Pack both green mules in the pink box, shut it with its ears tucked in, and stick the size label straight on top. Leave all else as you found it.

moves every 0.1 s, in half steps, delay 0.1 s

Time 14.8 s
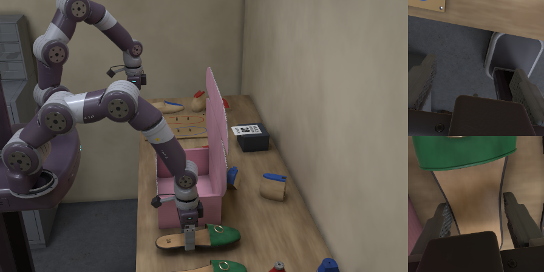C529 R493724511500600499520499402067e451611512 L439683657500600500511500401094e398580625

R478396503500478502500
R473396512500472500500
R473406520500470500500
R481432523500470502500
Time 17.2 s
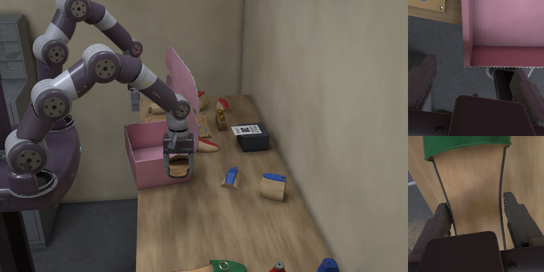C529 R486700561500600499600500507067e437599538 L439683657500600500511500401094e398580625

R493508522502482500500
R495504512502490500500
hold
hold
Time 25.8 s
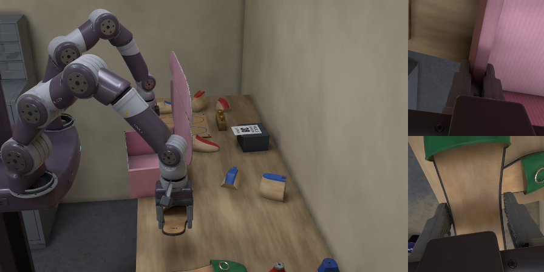C529 R487697490500600500600500502067e436594502 L452713648500600500518500402017e421596631

L512500453500506500500
L510500452
L510500452500504500500
L511500455500506500500
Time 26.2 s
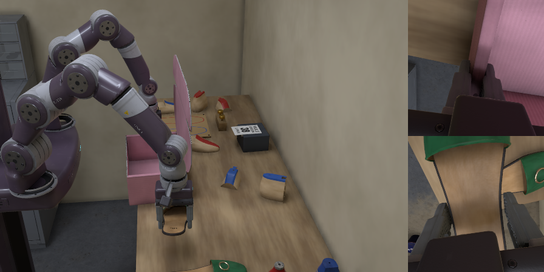C529 R487697489500600500600500502067e436594502 L454713638500600501516501401017e423596625

L514500454
L515502453498506499500
L514502450
L514502450501504498500
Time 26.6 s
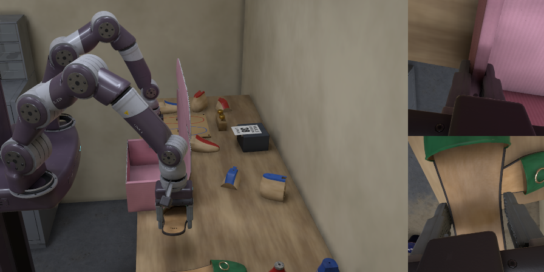C529 R487697489500600500600500502067e436594502 L457713628500600500512500401017e424595619

L513502447
R498498499 L513500445
L513500445
L515500448
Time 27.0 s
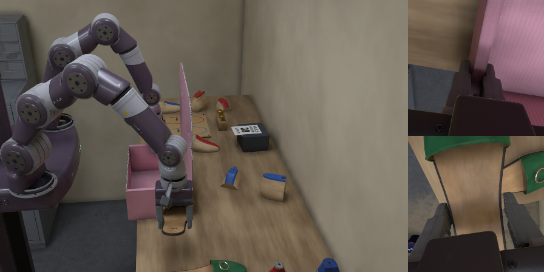C529 R487697489500600500600500502067e436594501 L460713617500600501511501401017e426596612

L517500457
L520502468
L521502480
L527500491
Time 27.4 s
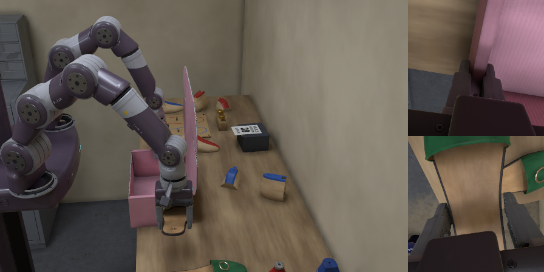C529 R487697489500600500600500502067e436594501 L464713610500600501511501401017e427597609

L534502495
L540502499
L546502502
L550502502
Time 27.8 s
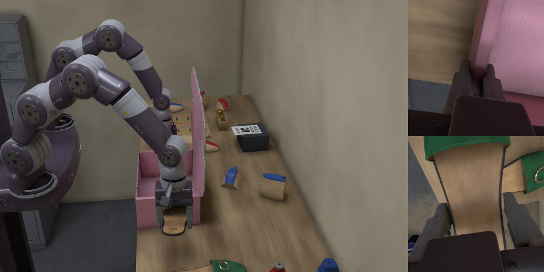C529 R487697489500600500600500502067e436594501 L473713608500600501511501401017e432600608

L552502503
L551502505
L544502505
L532500505
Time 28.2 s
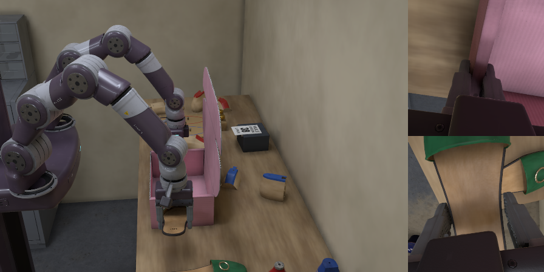C529 R487697489500600500600500502067e436594501 L483713609500600501510501401017e437605608

L518500504
hold
hold
hold
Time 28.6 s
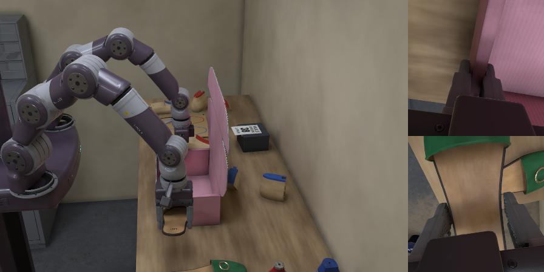C529 R487697489500600500600500502067e435594501 L486713609500600501511501401017e438606608

E492499
E468497
E438495
E415493
E412493
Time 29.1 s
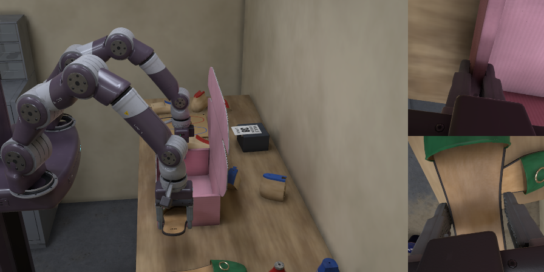C529 R487697489500600500600500502067e435594501 L486713609500600501511501401017e438606608

E432495
hold
hold
hold
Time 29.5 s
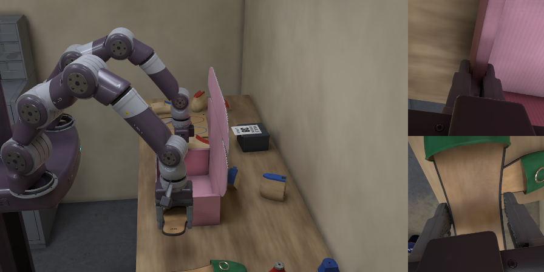C529 R487697489500600500600500502067e435594501 L486713609500600501511501401017e438606608

hold
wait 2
L496500502500500500533
hold
hold
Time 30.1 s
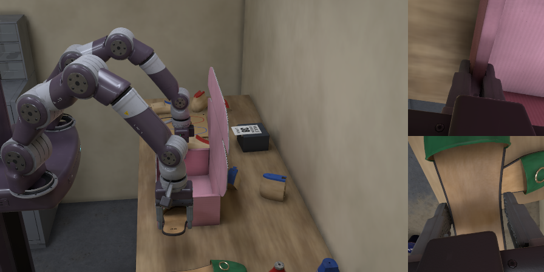C529 R487697489500600500600500502067e435594501 L486714609500600501511501401034e438606608

hold
L498498500
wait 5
L498500504
hold
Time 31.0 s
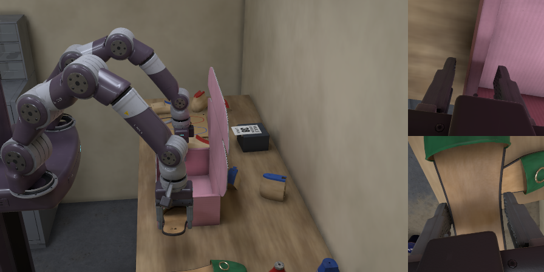C529 R487697489500600500600500502067e435594501 L486714609500600501511501401050e438606608

L498498502
hold
hold
R497484506 L498484500500500500540
R497470510500498500500 L498466498498500500540
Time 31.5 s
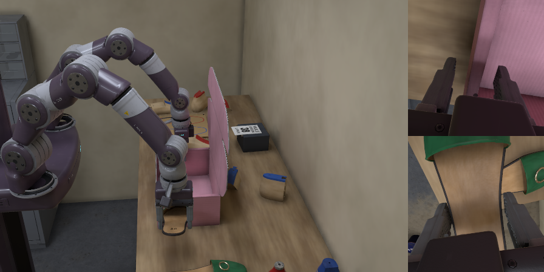C529 R487696490500600500600500502067e435593502 L486713609500600501511501401061e437605608

R498456518 L496448498498498500533
R499450524500496500500 L496440500
R499456530500496500500 L496444502
R498470536500496500500 L494456503
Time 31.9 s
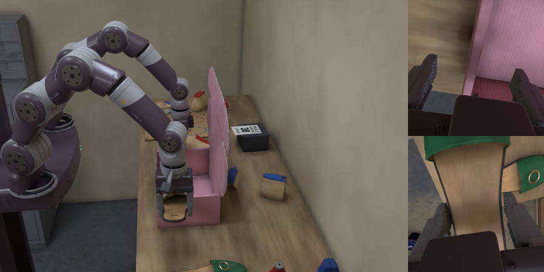C529 R487687494500600499600500505067e431589505 L485702609500600500512500401094e432599608

R499482546500496500500 L491468509
R500488554502496500500 L488476517
R499492562502496500500 L487480527
R500494568502496500500 L486482537
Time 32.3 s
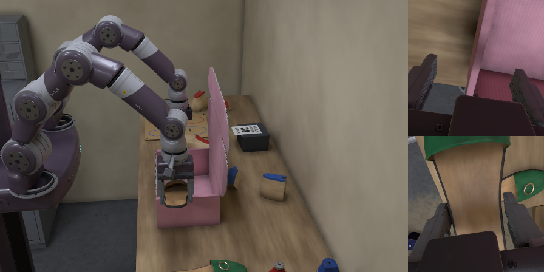C529 R487685503500600499600500507067e430588508 L484697611500600500512500401094e430596609

R500496574502496500500 L485484545
R500496574502496498500 L485486547
R497496576502496498500 L485490547
R498496574502496500500 L485490547
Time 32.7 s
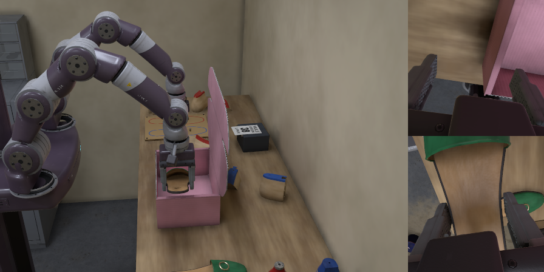C529 R487684521500600499599500510067e430588517 L481694622500600499512499401094e426593614

R496496572502496500500 L485494545
R496498570502496500500 L487498541
R494500568 L488500539
R495500566502498500500 L488498539
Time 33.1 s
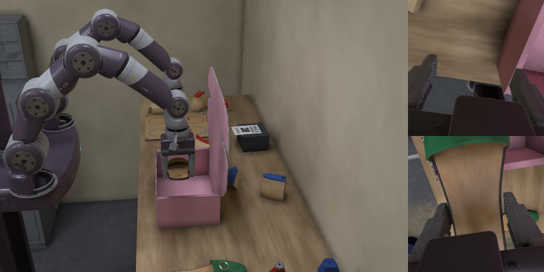C529 R487684536500600499599500513067e430589523 L478693631500600499512499401094e425593619

R493502566 L488498539
R492504568 L488500539
R492506568500498500500 L490502539
R491506565 L490506539
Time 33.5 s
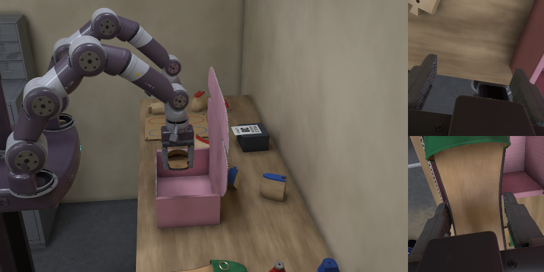C529 R486685550500600499599500514067e431591530 L476693639500600499512499401094e424593623

R491508561502498500500 L490508537
R492508555 L492508535
R493506545 L493504527
R494504534 L494502517
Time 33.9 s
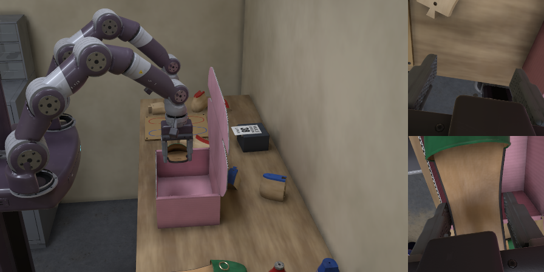C529 R485688562500600499599500514067e432593536 L475695647500600499512499401094e424595627

R496500516502498498500 L495500508
R498498504 L496500502
hold
hold
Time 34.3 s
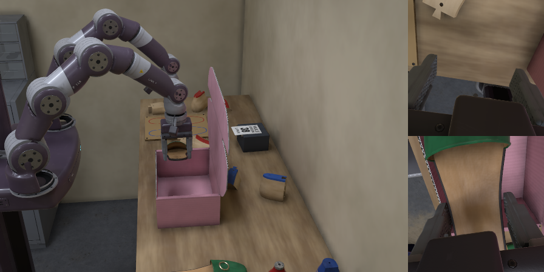C529 R484688564501600500599500515067e432594537 L474696648500600500512500401094e424595627

R498498498
hold
L498498496
L499496494
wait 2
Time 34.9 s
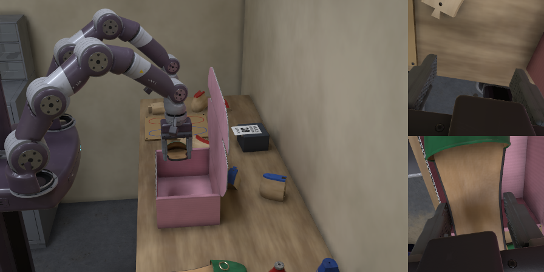C529 R484688564501600500599500515067e432594537 L475696648500600500512500401094e424595627

hold
R498506502500500502500
R496516504
R494526503502500504500
R493536505502502504500
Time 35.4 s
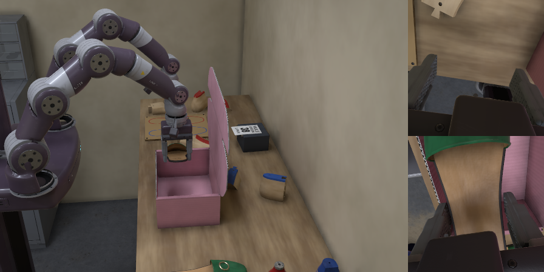C529 R484691565499600499599501515067e434596539 L475696648500600500512500401094e424595627

R493544505502502504500
R491546505500500504500
R492544503500500504500
R492544503501500506500
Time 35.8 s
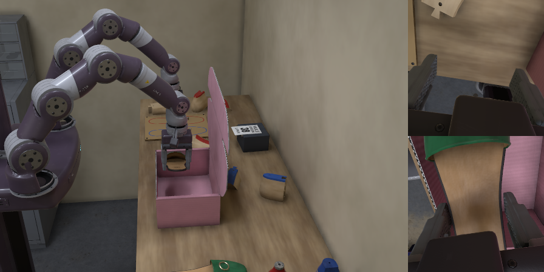C529 R483701567495600499599505514067e437601541 L475696648500600500512500401094e424595627

R492546501501500506500
R492546499
R490542499500500502500
R490538499500500504500
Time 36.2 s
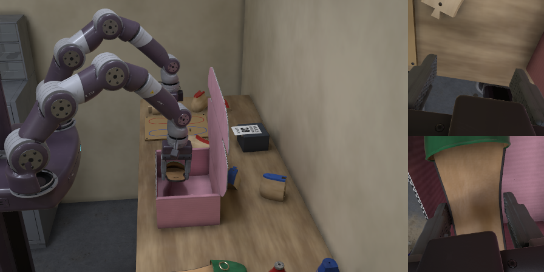C529 R481712567492600498599509514067e441607543 L475696648500600500512500401094e424595627

R490532499502500504500
R492522497502500502500
R496510498
R498502498
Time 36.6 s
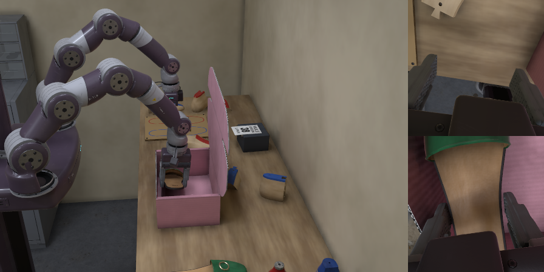C529 R480717567489599498598511514067e443611544 L475696648500600500512500401094e424595627

hold
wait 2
R498500498
R496504498
R496508496
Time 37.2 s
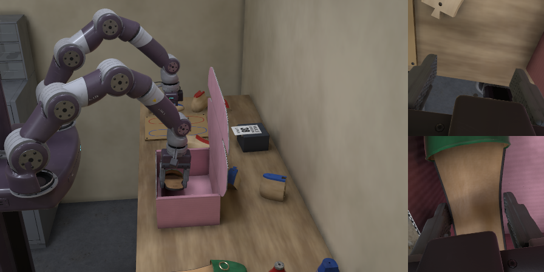C529 R480718567490599498598510514067e443611544 L475696648500600500512500401094e424595627

R496510496
R496510496
R494508495
R494508495
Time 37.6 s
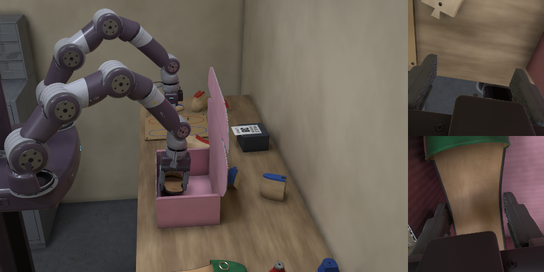C529 R480720566490599499598510514067e444612544 L475696648500600500512500401094e424595627

R494510495
R496510496
R498510496
R498510498
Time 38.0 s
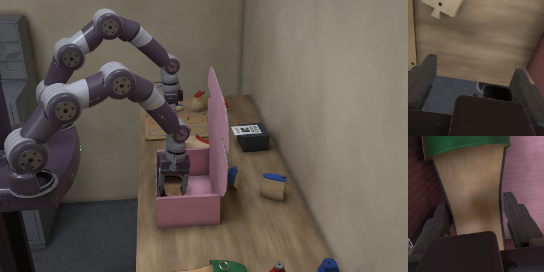C529 R479723566489599499598511514067e445614545 L475696648500600500512500401094e424595627

R498510498
R498508498
R498508498
R498510498
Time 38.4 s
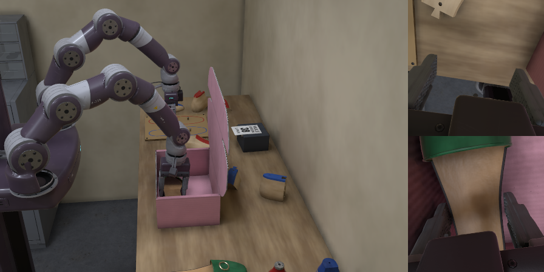C529 R479725565490599499598510514067e445615545 L475696648500600500512500401094e424595627

R498510496
R498510496
R498510496
R498508496
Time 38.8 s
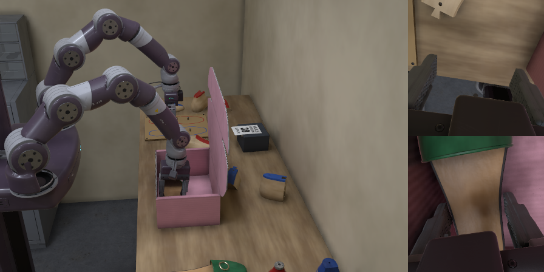C529 R479728565489599499598511514067e446617545 L475696648500600500512500401094e424595627

R498508498
R498510498
R498510498
R498510498
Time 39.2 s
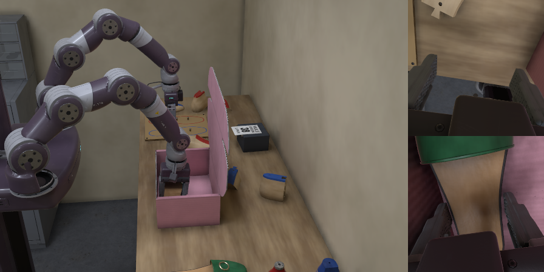C529 R479730565490599499598511514067e447618545 L475696648500600500512500401094e424595627

R498510498
R500510496
R500508496
R498508498
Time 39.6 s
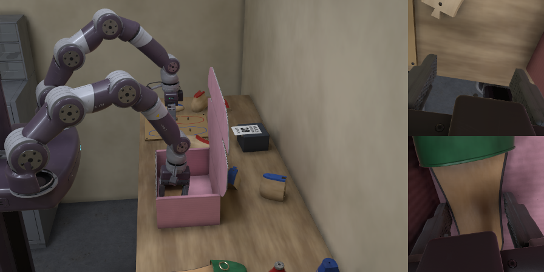C529 R479732564489599499598511515067e448620545 L475696648500600500512500401094e424595627

R498506498
hold
R498500498
R498500498498502500500
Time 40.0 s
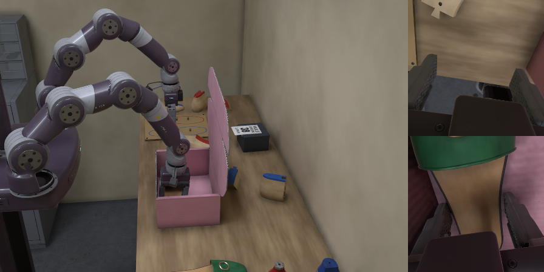C529 R479733564490599499598510515067e448621545 L475696648500600500512500401094e424595627

hold
hold
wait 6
R498500498500500500514
R498500498500500500508
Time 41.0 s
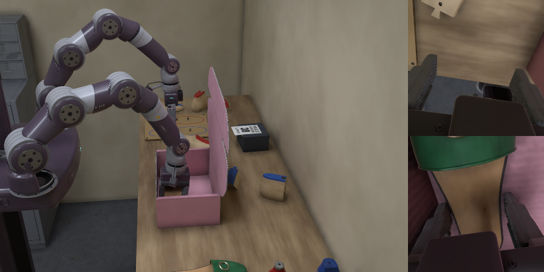C529 R479733564490600499599510514078e448621546 L475696648500600500512500401094e424595627

hold
hold
hold
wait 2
R500486500
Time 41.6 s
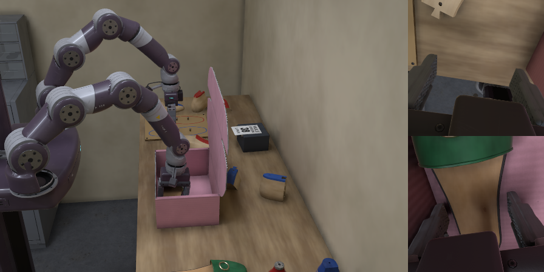C529 R479734564490599498599510514075e448621546 L475696648500600500512500401094e424595627

R502470500
R504454498502500500500
R504444496
R506434497
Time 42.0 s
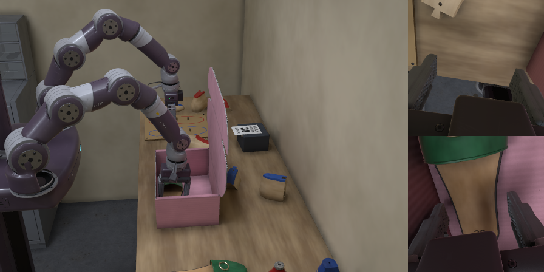C529 R480728565490600499599510514075e446617545 L475696648500600500512500401094e424595627

R508428499500500498500
R510428497501500494500
R509430495501500494500
R509432493500500496500
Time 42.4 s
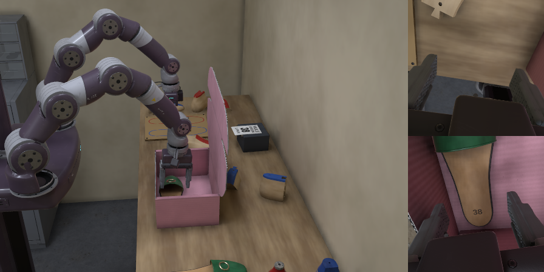C529 R482712564493600500599507514075e441606541 L475696648500600500512500401094e424595627

R507438491500500496500
R505450492500500496500
R503464494
R500482498
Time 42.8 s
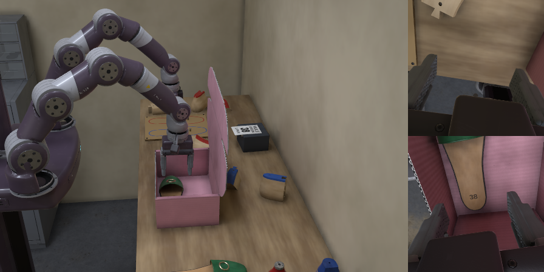C529 R484700563496600500599504514075e437600538 L475696648500600500512500401094e424595627

hold
hold
R498498498
R498498496500500498519
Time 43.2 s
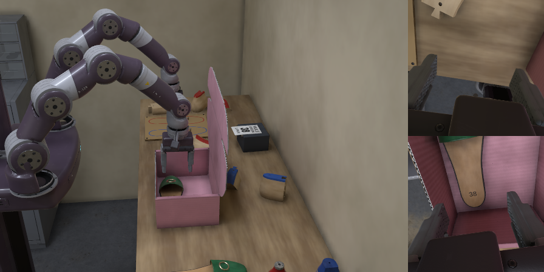C529 R484699563496600500599504514075e437599538 L475696648500600500512500401094e424595627

R500496484500506498500
R501494472500512500500
R503492458498520500500
R506492446498526498500
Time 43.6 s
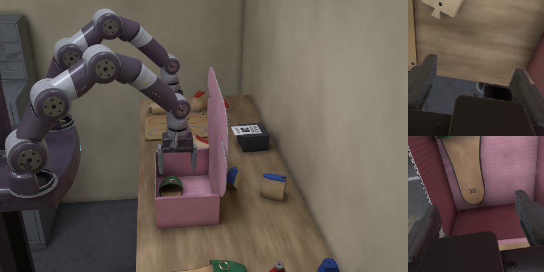C529 R484698559496600500600504508094e437598536 L475696648500600500512500401094e424595627

R511492437500530498500
R512494429500532498500
R512494429498532498500
R512494431498532498500
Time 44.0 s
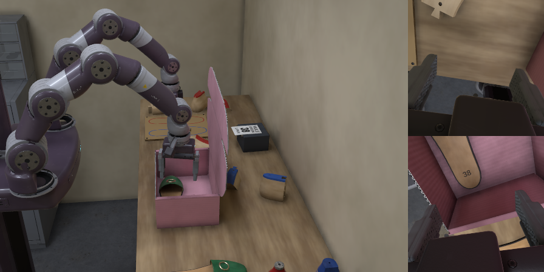C529 R487697546498600501599502486094e437596528 L475696648500600500512500401094e424595627

R512496433498532498500
R513496435498532498500
R513496437498534498500
R513496439498532498500
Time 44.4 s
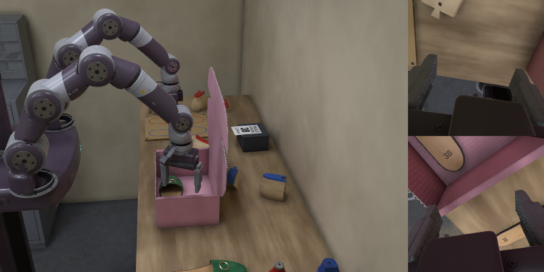C529 R489697534499600501594501466094e437595523 L475696648500600500512500401094e424595627

R513498439498532500500
R511498437498532500500
R513502435498534498500
R516504433498534498500
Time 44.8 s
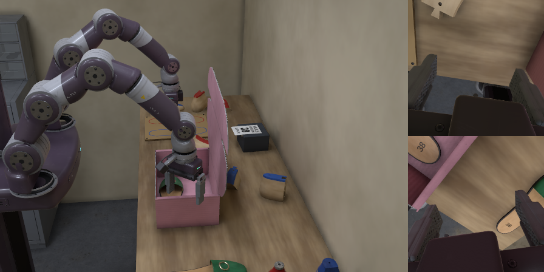C529 R492696521500600500583500444094e438596517 L475696647500600500512500401094e424595627

R517510436500532500500
R517514436500532500500
R517518436498532500500
R519522436498532500500
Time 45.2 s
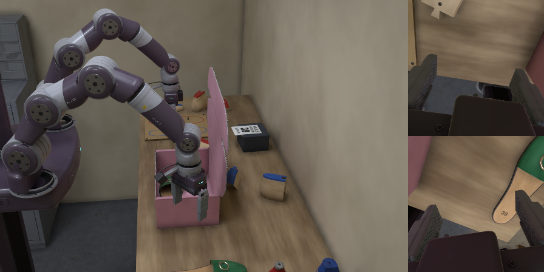C529 R496699507500600500567500426094e442599510 L475696647500600500512500401094e424595627

R519526440500532498500
R516528443500532498500
R516530447498532500500
R516534449498532500500
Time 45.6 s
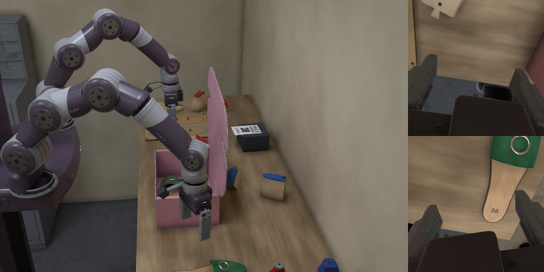C529 R501705493500600500545500411094e447606501 L475696647500600500512500401094e424595627

R517538458498530498500
R516544464500528498500
R515556472500522498500
R515568477500516498500
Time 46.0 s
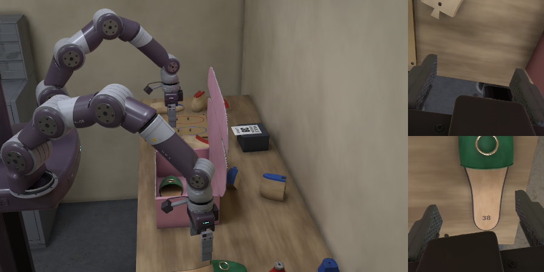C529 R505714484500600500525500403094e452615496 L475696647500600500512500401094e424595627

R510562485498512500500
R505546491498510500500
R502524496
R500508500
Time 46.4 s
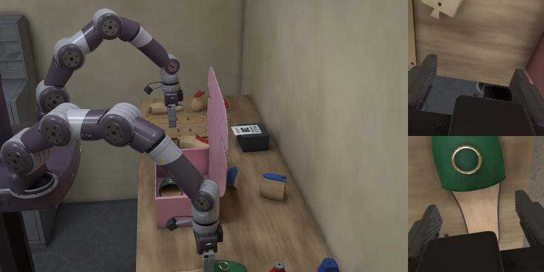C529 R507726481499600500516500401094e456624494 L475696647500600500512500401094e424595627

hold
hold
hold
hold
hold
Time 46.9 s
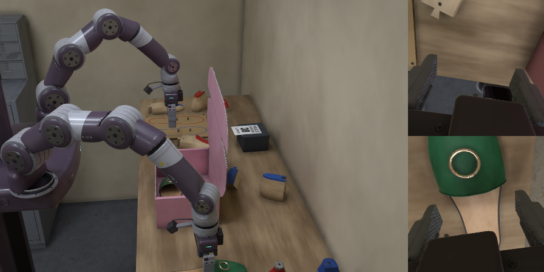C529 R507726481500600499516500401094e456624495 L475696647500600500512500401094e424595627

R498496502
hold
R498498502
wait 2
R498502500
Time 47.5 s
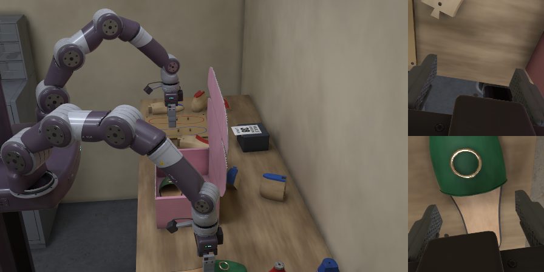C529 R507726481500600499516500401094e456624495 L475696647500600500512500401094e424595627

R498506502
R498512502500502500500
R498516502
R498518502500502498500
